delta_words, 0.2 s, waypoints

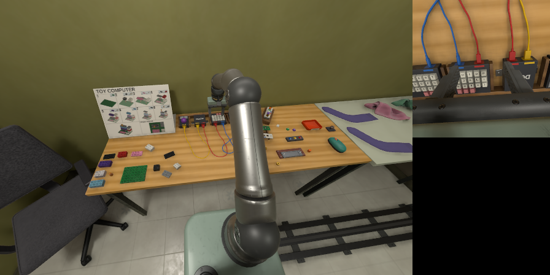R 63 585 684, 0 100 1, -99 0 -12, 70. Base. Head -6 50. Camera 729, 0 77 64, 100 0 0

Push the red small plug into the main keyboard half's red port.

R left 1 up 10 near 3 tipaway 0 B500500500
